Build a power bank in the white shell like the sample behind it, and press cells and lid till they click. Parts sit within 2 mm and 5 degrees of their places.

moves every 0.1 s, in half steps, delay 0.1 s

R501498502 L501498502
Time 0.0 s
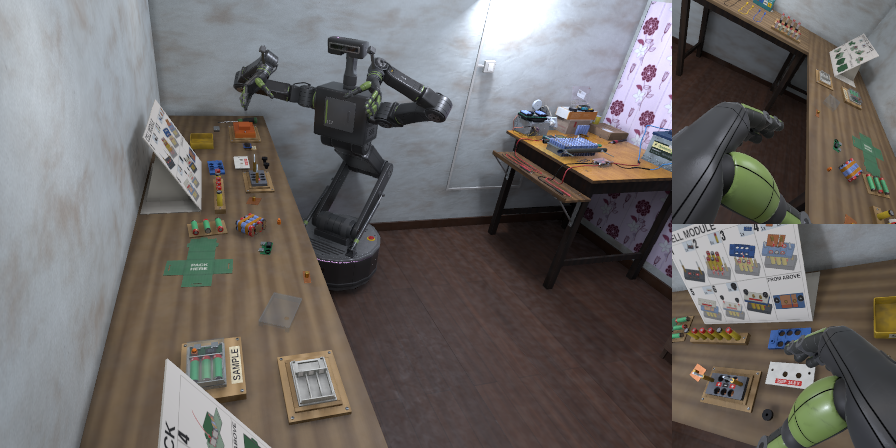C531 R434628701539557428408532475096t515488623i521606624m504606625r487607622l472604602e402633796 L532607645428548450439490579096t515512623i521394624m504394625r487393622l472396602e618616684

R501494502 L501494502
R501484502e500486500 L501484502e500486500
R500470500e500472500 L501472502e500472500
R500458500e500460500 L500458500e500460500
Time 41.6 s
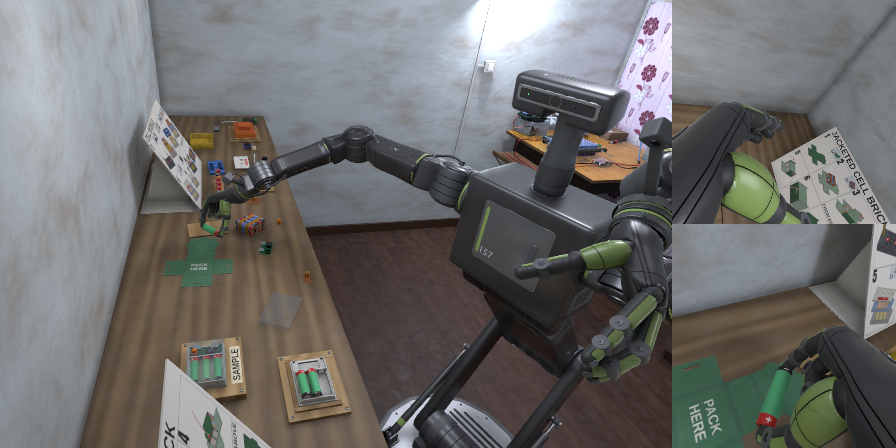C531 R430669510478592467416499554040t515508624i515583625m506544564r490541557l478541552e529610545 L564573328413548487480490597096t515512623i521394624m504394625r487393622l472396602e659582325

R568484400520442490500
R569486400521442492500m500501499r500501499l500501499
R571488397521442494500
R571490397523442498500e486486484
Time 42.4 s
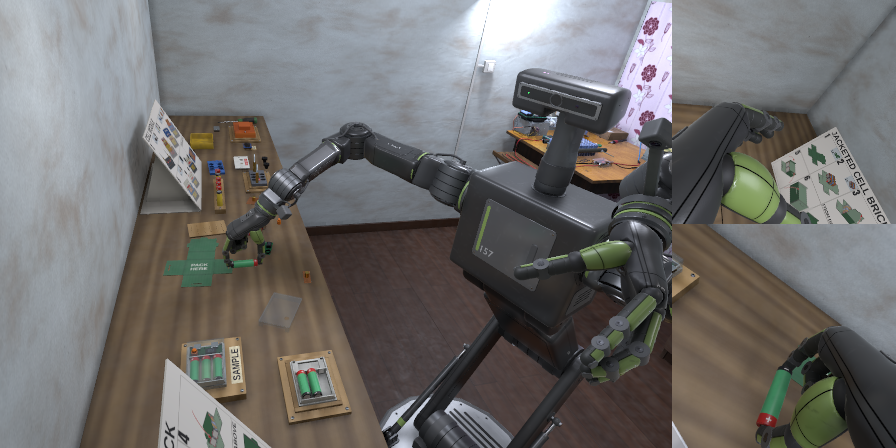C531 R461666467501600494405499468041t515508624i515583625m506545563r490542556l478542550e527607542 L564573328413548487480490597096t515512623i521394624m504394625r487393622l472396602e659581325

R574498400519442510500
R576500399518442513500e466476449
R576502401516444515500
R575504404514444516500
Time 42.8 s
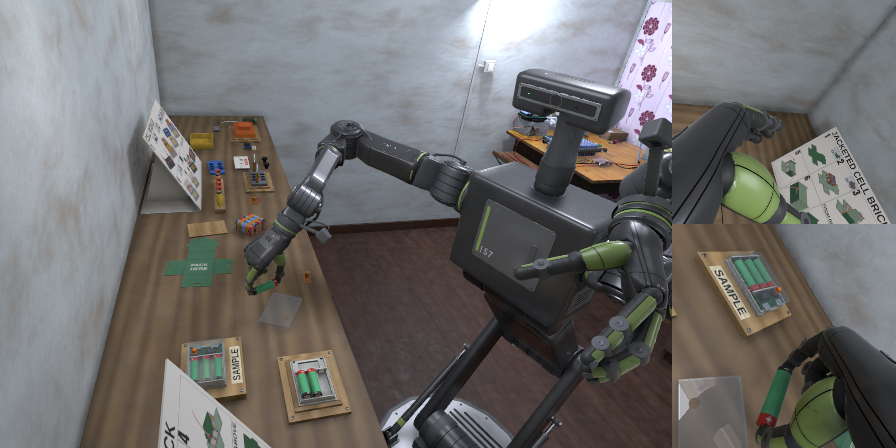C531 R477666445492599508428500430041t515508624i515583625m506545563r490542556l478542550e519603532 L564573328413548487480490597096t515512623i521394624m504394625r487393622l472396602e659582325

R578508405513442517500
R578508405510442520500
R578510405508442521500
R577514408506444521500e475490420
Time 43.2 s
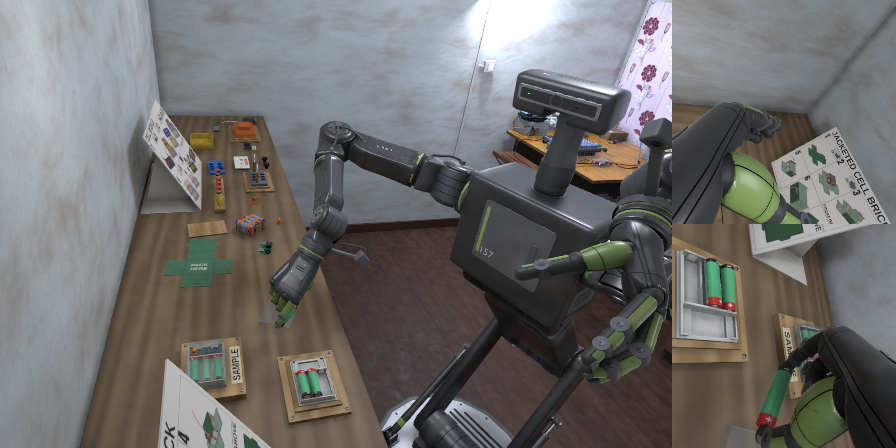C531 R493668424474596510465500406041t515508624i515583625m506545563r490542556l478542550e512600518 L565573328413548487480490597096t515512623i521394624m504394625r487393622l472396602e659582325

R577518408503444520500
R572522413501444521500
R570526419497446520500
R554522439497458516500
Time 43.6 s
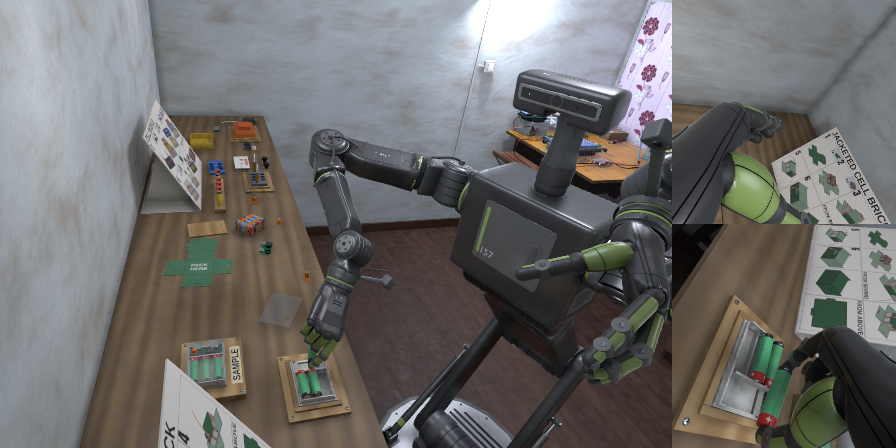C531 R508673403457590497507500400041t515508624i515583625m506545563r490542556l478542550e507600499 L565573327413548487479490597096t515512623i521394624m504394625r487393622l472396602e659582325

R533514462497474510500
R516506481498486505500
R507502495499494503500
R501500502498498501500
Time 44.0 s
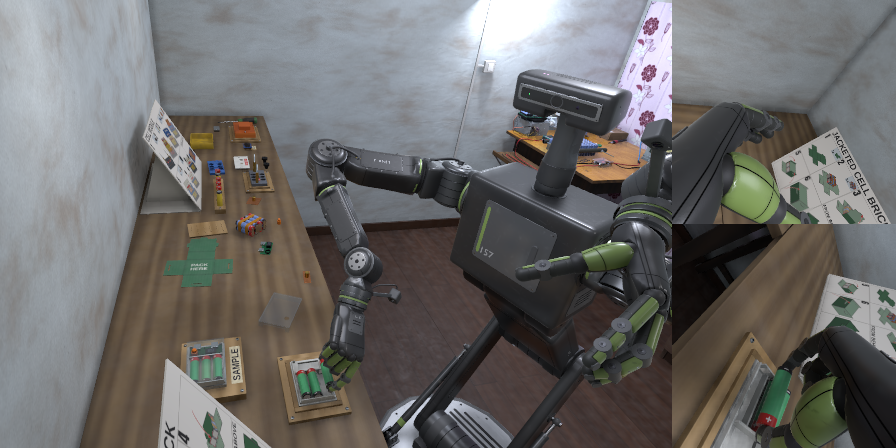C531 R515676395452587488525500403041t515508624i515583625m506545563r490542556l478542550e506603489 L565573327413548487480490597096t515512623i521394624m504394625r487393622l472396602e659582325

hold
hold
hold
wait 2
R500498504
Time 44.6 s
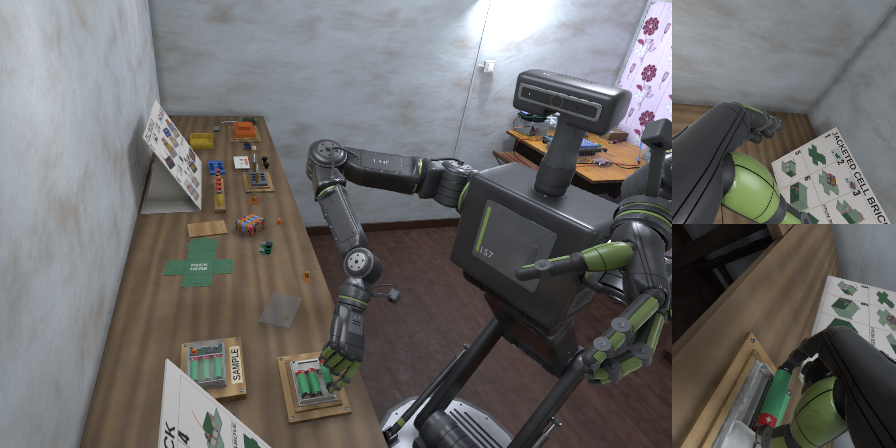C531 R515676395452587487526500403041t515508624i515583625m506545563r490542556l478542550e506603490 L565573328413548487480490597096t515512623i521394624m504394625r487393622l472396602e659582325

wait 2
R501498502
hold
R501502502
R501510502500498500500
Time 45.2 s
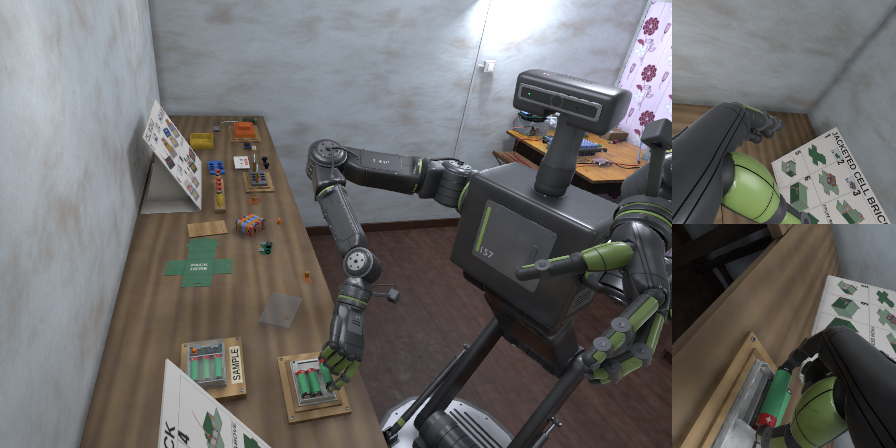C531 R514676395452587487526500403041t515508624i515583625m506545563r490542556l478542550e506603490 L565573328413548487480490597096t515512623i521394624m504394625r487393622l472396602e659582325

R500514500
R500512500500498500500
R501508502
R501504502
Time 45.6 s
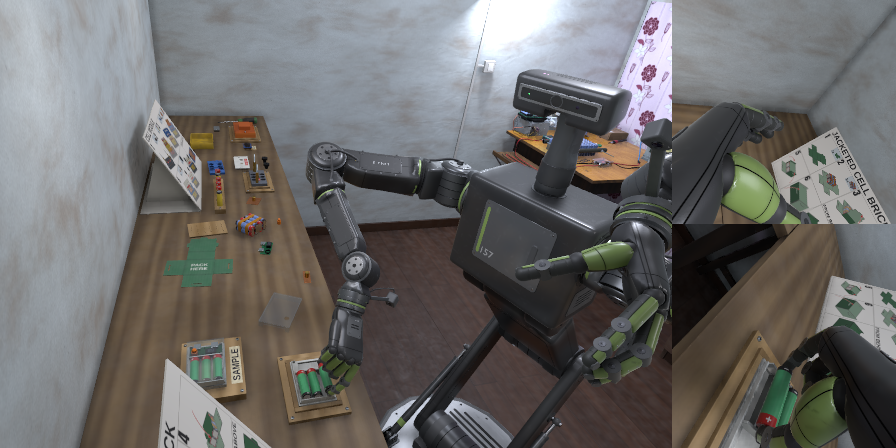C531 R514679395452587486527500404041t515508624i515583625m506545563r490542556l478542550e506605490 L565573328413548487480490597096t515512623i521394624m504394625r487393622l472396602e659582325

R501502502
R501502502
hold
hold
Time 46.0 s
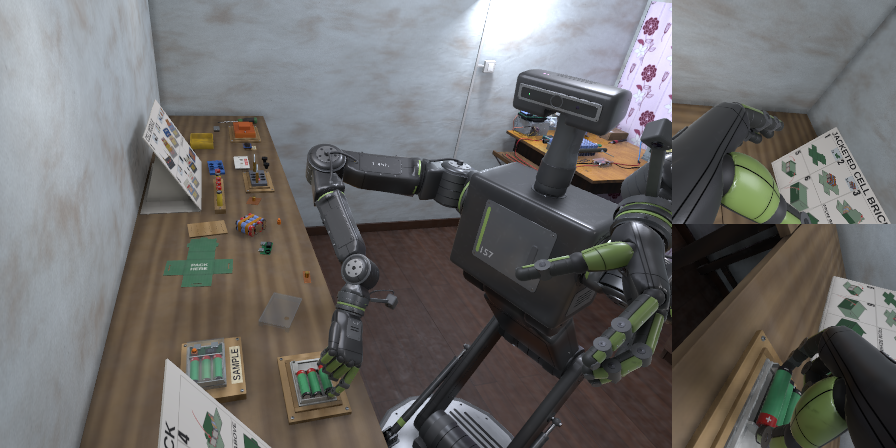C531 R514680395452587486527500404041t515508624i515583625m506545563r490542556l478542550e506606490 L565573328413548487480490597096t515512623i521394624m504394625r487393622l472396602e659582325

R501500502t502513499i501488499r500501500
Rt500505500i500495500
R501498504t500499500i500501500r500499500
R500496506t499497500i500503500r500499500
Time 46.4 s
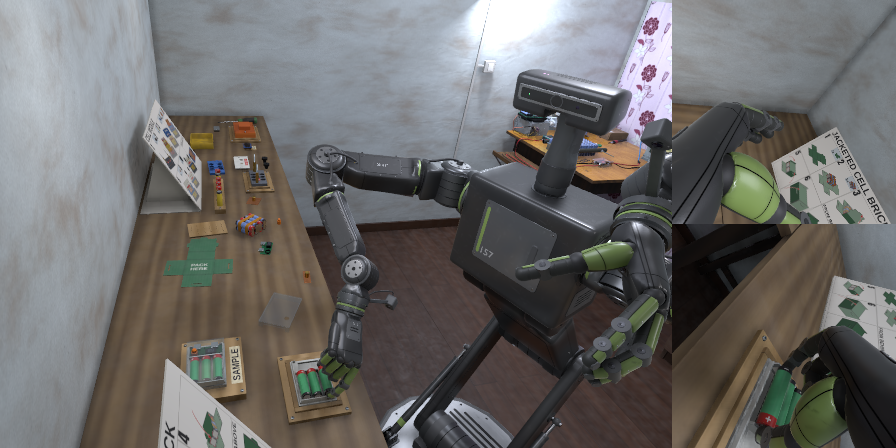C531 R514681395452587486527500404042t515507624i515583625m506545563r490543556l478542550e506606489 L565573328413548487480490597096t515512623i521394624m504394625r487393622l472396602e659582325

R500494504t500495500i500504500
R501490502i500504500
R501480502499502496500t500499500i500504500m500500501l500500501
R499472503497506492500m500499505r500499502l500499503
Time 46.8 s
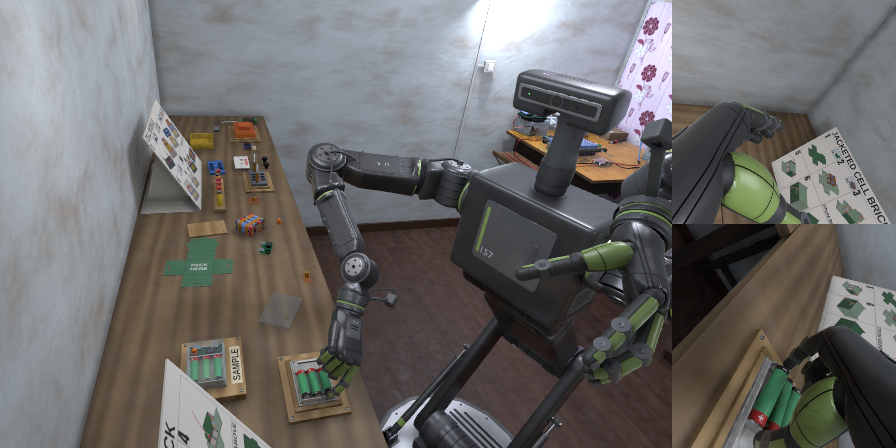C531 R514679395452587486527500404049t515503624i515588625m506545563r490542556l478542550e506606490 L565573328413548487480490597096t515512623i521394624m504394625r487393622l472396602e659582325

R494468500496514484500m500499506r500499506l501497504
R489472500495522476500m500500506r500499505l500499504
R487476500491528471500m500500506l500499503
R485480501488532468500m500499505r500500502l500500502
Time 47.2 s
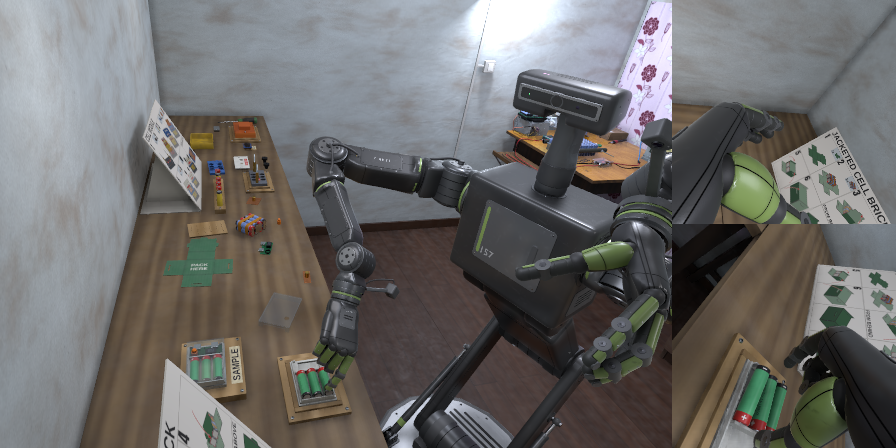C531 R513674395463592489514494401049t515504624i515590625m506545569r490541561l478540555e506602492 L565573328413548487480490597096t515512623i521394624m504394625r487393622l472396602e659582325

R484480502486534469500m500499504r500500502l501500502
R484480504484534470500r500500502
R484484504481532473500r500500502l501500502
R486486503480530475500r500500502l500500502
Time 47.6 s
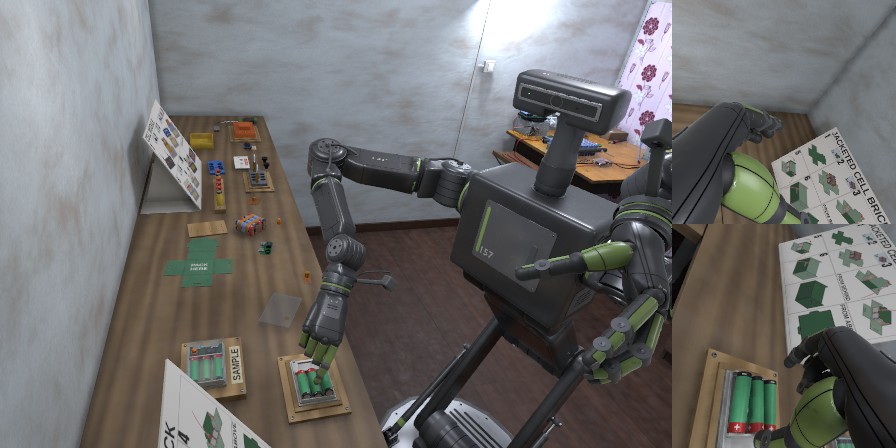C531 R510670395483597485486483402048t515504624i515590625m506544574r490541563l479540557e506605497 L565573328413548487480490597096t515512623i521394624m504394625r487393622l472396602e659582325

R489490504485524482500r500500502
R492494503491516488500l500500501
R498496501496508495500
R500496500497502499500e500494500
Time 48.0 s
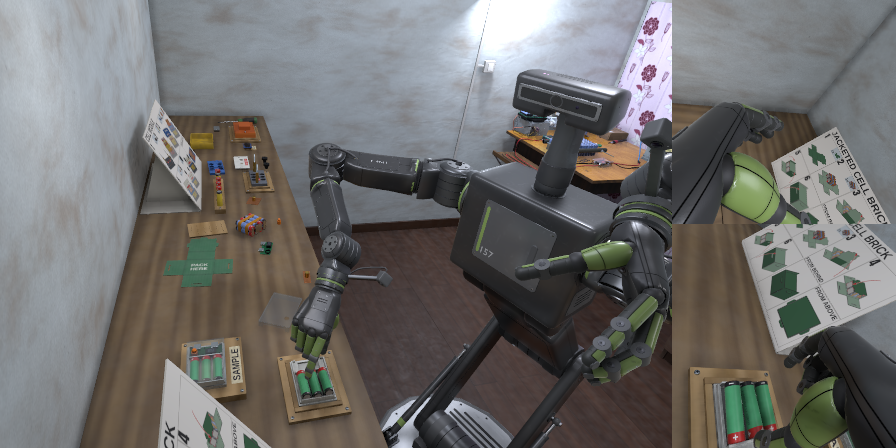C531 R508668395492597478469476408048t515504624i515590625m506544574r490541566l478539559e507610502 L565573328413548487480490597096t515512623i521394624m504394625r487393622l472396602e659582325

hold
hold
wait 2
Ri500501500
Rt515508501i501510498m500500505r500499501
